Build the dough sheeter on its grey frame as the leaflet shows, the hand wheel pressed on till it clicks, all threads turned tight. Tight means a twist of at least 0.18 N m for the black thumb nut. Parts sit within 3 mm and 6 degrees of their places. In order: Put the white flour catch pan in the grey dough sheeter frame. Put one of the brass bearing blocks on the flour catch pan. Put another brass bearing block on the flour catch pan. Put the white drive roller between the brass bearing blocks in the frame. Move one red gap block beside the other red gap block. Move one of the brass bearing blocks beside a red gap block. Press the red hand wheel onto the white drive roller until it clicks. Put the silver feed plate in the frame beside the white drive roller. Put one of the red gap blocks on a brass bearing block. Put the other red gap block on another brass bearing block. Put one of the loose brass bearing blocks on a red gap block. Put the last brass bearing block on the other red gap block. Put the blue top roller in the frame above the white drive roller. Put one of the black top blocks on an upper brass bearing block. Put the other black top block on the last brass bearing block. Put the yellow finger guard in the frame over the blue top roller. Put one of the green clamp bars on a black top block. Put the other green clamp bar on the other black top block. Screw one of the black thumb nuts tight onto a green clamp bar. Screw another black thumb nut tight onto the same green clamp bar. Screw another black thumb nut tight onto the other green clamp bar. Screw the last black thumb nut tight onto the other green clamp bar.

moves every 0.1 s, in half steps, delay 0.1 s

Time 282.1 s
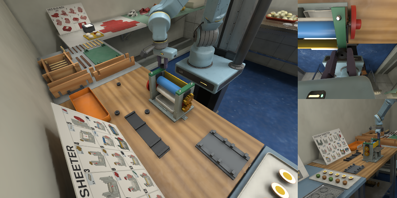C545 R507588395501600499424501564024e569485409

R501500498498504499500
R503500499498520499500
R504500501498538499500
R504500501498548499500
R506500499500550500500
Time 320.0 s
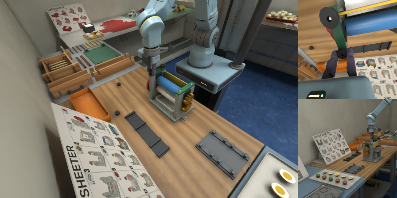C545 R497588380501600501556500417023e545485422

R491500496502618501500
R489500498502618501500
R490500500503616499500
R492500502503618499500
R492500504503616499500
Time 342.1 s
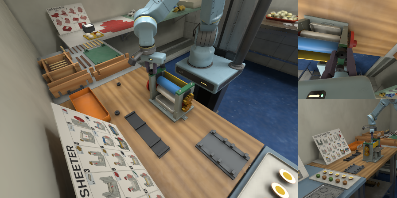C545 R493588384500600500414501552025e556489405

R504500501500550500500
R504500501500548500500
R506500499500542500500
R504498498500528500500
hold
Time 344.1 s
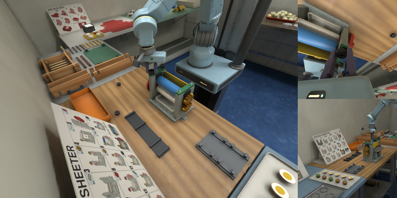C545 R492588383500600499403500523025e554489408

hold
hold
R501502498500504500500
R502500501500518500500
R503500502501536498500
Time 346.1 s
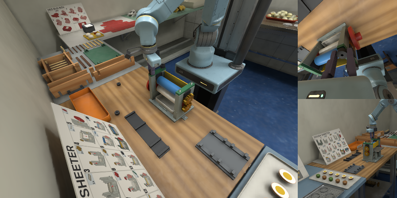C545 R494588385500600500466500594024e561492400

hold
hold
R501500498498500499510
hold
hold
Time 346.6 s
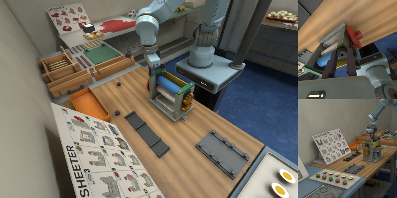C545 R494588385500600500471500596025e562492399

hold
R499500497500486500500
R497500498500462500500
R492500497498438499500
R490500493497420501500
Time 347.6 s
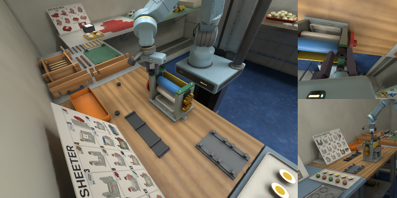C545 R493588384500600500413501548033e556489406

R501500498500500500500
hold
hold
R500500500500510500500
R502500501500528500500
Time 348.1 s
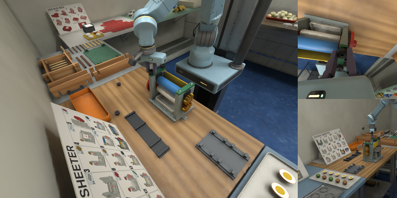C545 R493588383500600500412501547024e555489406

R503500502500542500500
R505500503500548500500
R505500503500550500500
R506500502501548498500
R506500502501536498500
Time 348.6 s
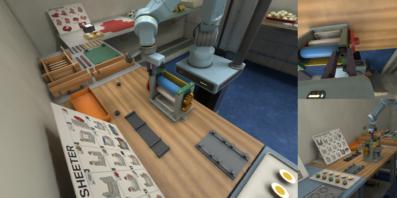C545 R493588384500600499433500575023e558490403

R504500501500518500500
hold
hold
R503500499499502497511
hold
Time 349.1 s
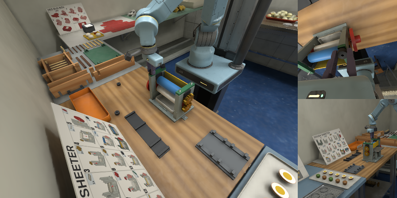C545 R493588384499600500446500584023e560491402

R503500499500502500500
hold
R503498499
R503486499
R498472503
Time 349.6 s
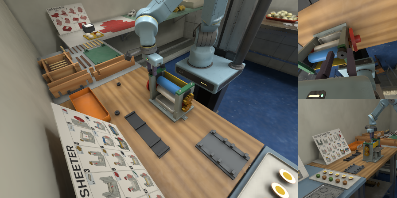C545 R493588385500600500447500585034e560491402

R477458516498492499500
R452460527500482500500
R427484539500466500500
R415514548500450500503
R408534553500442500500
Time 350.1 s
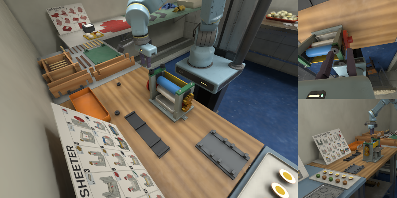C545 R482581392500600499432501573034e550490407

R411540551500440500500
R414546550500440500500
R415552549499440502500
R420558545499440502500
R424562543501442503500
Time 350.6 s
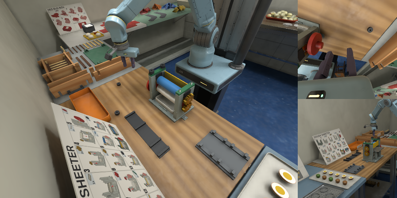C545 R460592405501600500405501530037e530498409

R427570542501440503500
R434574539500442500500
R442584535500444500500
R452586527499450502500
R470576516499468502500
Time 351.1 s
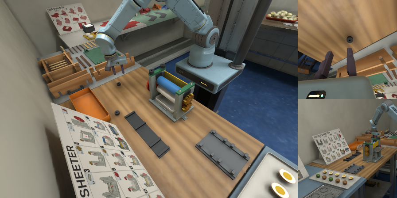C545 R441612416500600500403501475037e507512417

R484562509500484500500
R496534502
R500510500
hold
R500500500
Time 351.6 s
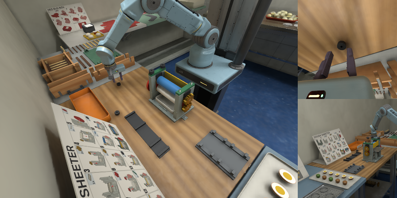C545 R437626419500600500408500460037e499521419

hold
hold
hold
R502510501501500503500
R502522504
R503530502
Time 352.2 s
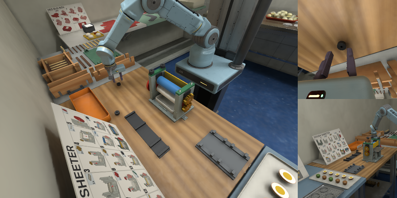C545 R437626419499600500408499460037e499521419

R502532501e487516505
R502526501
R503518502500502500463
hold
R500502500
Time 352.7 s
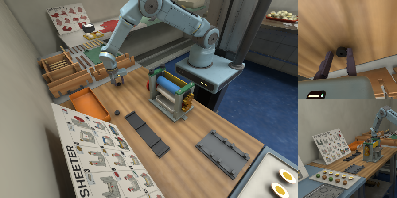C545 R437634419499600500408499461035e497524419

hold
hold
hold
R501496498
R503476499500498500500
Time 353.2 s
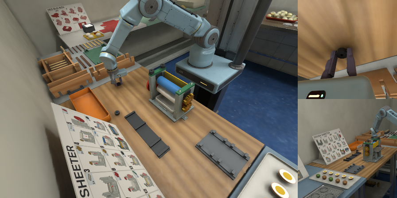C545 R437634419499600500408499461025e496525419

R507452497500492500500
R516434491500468500500
R525426485500444500500
R531432483500432500500
R532444481501426498500
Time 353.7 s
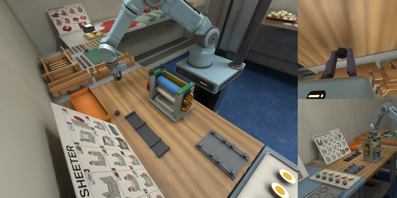C545 R441620417499600500420499440025e503514422

R534452479501424498500
R538454477500424500500
R540456477500426500500
R543456474501424498500
R543458474501424498500
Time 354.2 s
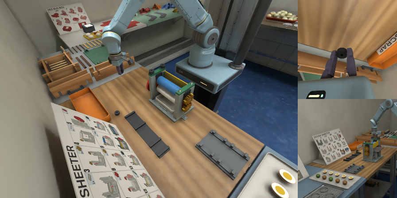C545 R451606411499600500479500402025e513502428

R544460475500422500500
R545462473500422500500
R545464473500424500500
R547466471501424498500
R549466471501424498500
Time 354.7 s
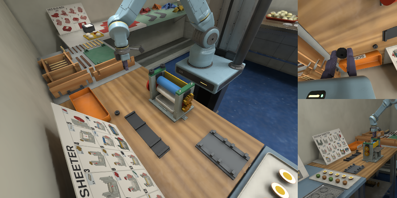C545 R463595404499600500551501414025e522493433

R549470471500426500500
R549470471498424499500
R549472471498424499500
R550476469500422500500
R553478469500424500500
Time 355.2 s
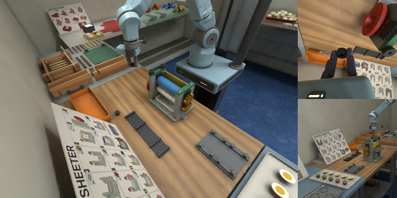C545 R477586395499600499595501470025e531488436

R553478469501424498500
R553480469501424498500
R554482467500424500500
R553484469500424500500
R553486469500424500500
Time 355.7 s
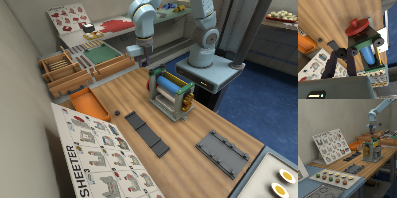C545 R492581386499600500591501542025e538484438

R556490465499422497500
R556492465499424497500e505498503
R554494467500424500500e503498502
R556496468500424500500
R557498467500424500500
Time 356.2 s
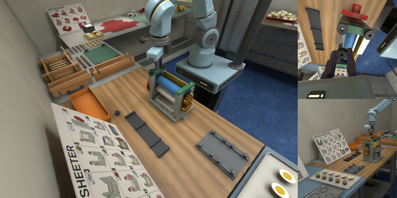C545 R506578377499600499539501592025e541483438

R556502465501424498500
R556504465501422498500
R557506467498422499500
R560512466498426499500
R561518464500432500500
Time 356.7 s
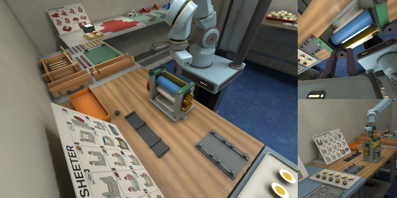C545 R522578368500600499467501594025e540483435

R553526466501452498500
R543530474500476500500
R524520487500492500500
R508506496
hold
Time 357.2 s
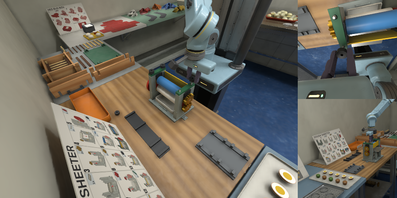C545 R535584360500600500434500575025e537487428

hold
hold
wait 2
R498500499500478500500
R497500498500454500500
R495502497500446500500
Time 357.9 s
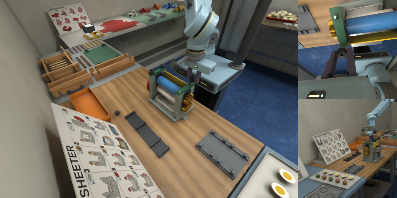C545 R535584360500600499430500571025e536487428

R495502497500450500500
R497506498501466498500
R498510499501484498500
R500514500
R500514500500506500500
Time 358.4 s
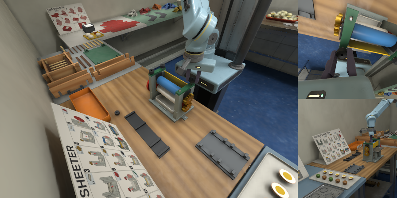C545 R534586359501600500409501541025e531489428

R501512503499538502500
R504504505499570502500
R505504506499594502500
R508504506499606502500
R509504504499614502500
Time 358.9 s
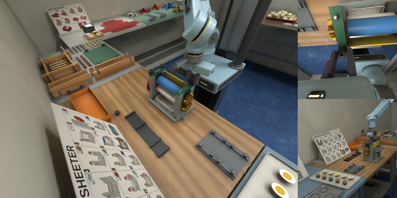C545 R535587360501600499435501576025e535488427

R509504501501612503500
R510504500501610503500
R509504497501610503500
R508504496501608503500
R507504493501606503500
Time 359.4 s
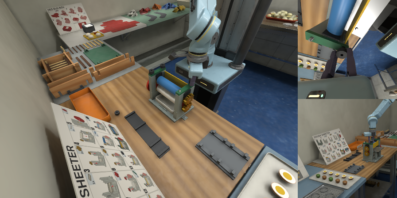C545 R538587361500600499533501594025e545484424

R506504492499608502500
R504504491499606502500
R502504489500608500500
R501504488500610500500
R498504489501614503500
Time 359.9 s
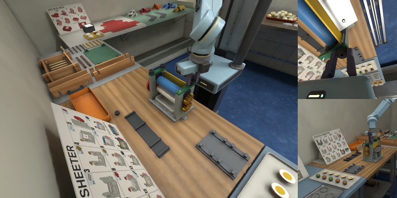C545 R540587359500600500597500524025e552483421

R497504491502614501500
R494504491500610500500
R493504493500610500500
R492504494502612501500
R491504496502614501500
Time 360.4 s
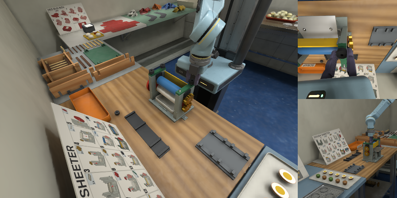C545 R539588356500600500569500428025e557484416

R489504498502616501500
R488504499502616501500
R489504502502618501500
R489504505502618501500
R491504506500618500500
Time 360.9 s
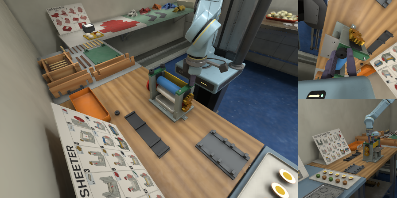C545 R536588355500600500469500405025e561484413

R494504508500618500500
R496504509501616498500
R498504511501614498500
R500504510500614500500
R503504509500612500500
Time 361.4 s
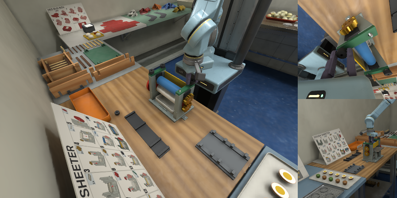C545 R534588358500600499401500485025e566484412

R503504509501612498500
R504504508501596498500
R505504503501574498500e535506485
R503504502501558498500e546510476
R503504502500540500500e539510478
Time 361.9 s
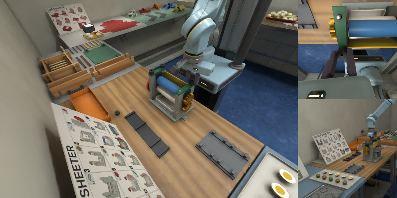C545 R535588360500600499427501568025e574484410

R501504498500518500500
R501504498500506500500
hold
R498504499500502500510
R498504499500500500509
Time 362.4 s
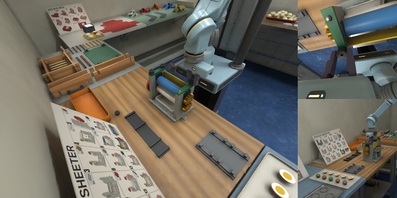C545 R535588361500600499440501580025e579485408

hold
R501500498
hold
R498498499500478500500
R492496497500442500500
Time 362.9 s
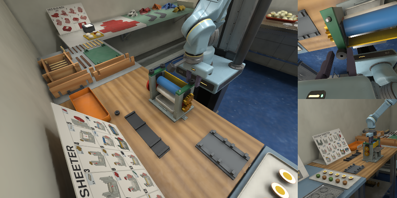C545 R535588361500600499438501579034e579486408

R490496493498414499500
R492498490498398499500
R495500487500390500500
R499500484500386500500
R501500484498382499500
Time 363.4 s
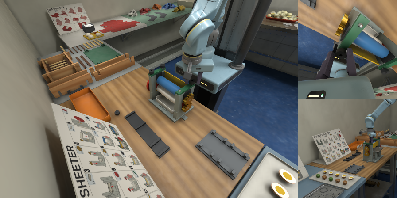C545 R533588358500600500400500502034e572485409

R505500486498382499500
R508500488500382500500
R512500489500382500500
R513500492500384500500
R513500495498384499500
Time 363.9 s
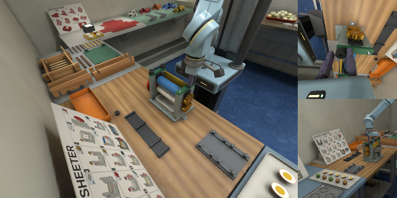C545 R535588355500600500455500411034e566485411

R516500499498384499500
R515500503500384500500
R515500506500384500500
R513500506500388500500
R510500510500388500500
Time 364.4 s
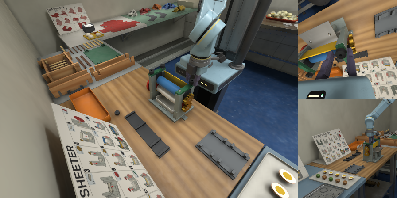C545 R539588355500600500559500419034e561484414

R508500513500390500500
R505500513500390500500
R503500514500392500500
R500502514500394500500
R495500514500394500500
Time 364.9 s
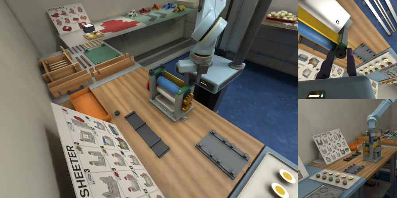C545 R541588358499600500599501510034e558483418

R494500513500394500500
R492500509501404498500
R489500505501416498466
R492500502500446500500
R497500501
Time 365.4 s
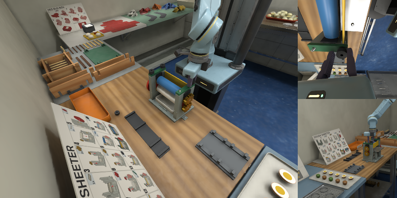C545 R538588361499600500555501583028e553483422

hold
hold
hold
R502500501500504500500
R504500498500534500500
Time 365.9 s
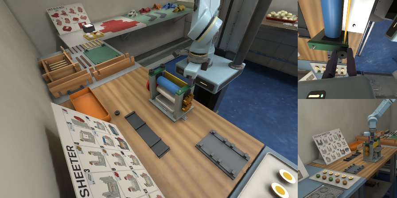C545 R538588361499600500552501585023e552483422

R506500495500568500500
R507500493500590500500
R507500490500602500500
R505500489499608502500
R502500489499606502500
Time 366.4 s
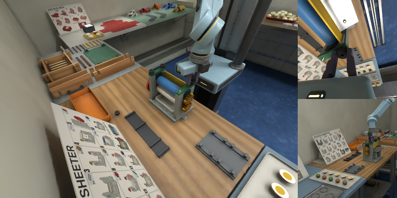C545 R540588359499600500596500528023e555483420

R499500487499606502500
R496500488500610500500
R495500489500610500500
R492500490501612503500
R491500492502610501500
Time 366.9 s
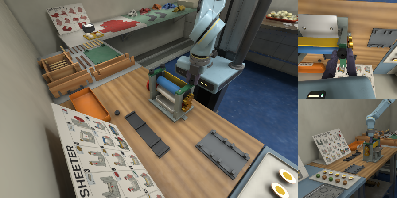C545 R539588356500600500572500431023e560484416

R490500493502610501500
R488500496502612501500
R488500499502614501500
R487500501502618501500
R488500504502618501500
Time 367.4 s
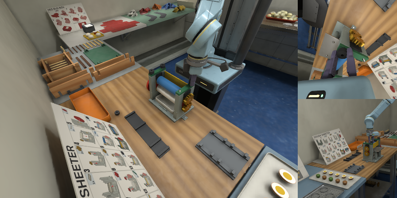C545 R536588355500600500474500403023e564484413

R488500506503616499500
R492500509501614498500
R493500510501614498500
R496500512501616498500
R499500512501614498500
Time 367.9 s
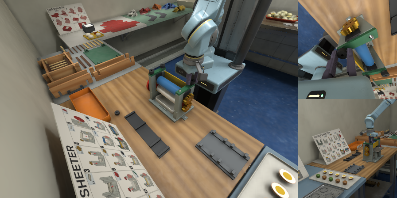C545 R534588358500600499401500490023e570485410

R502500511501612498500
R504500512501610498500
R506500509501600498500e542508485
R505500506501582498500e557514474
R505500503501548498500e541512480
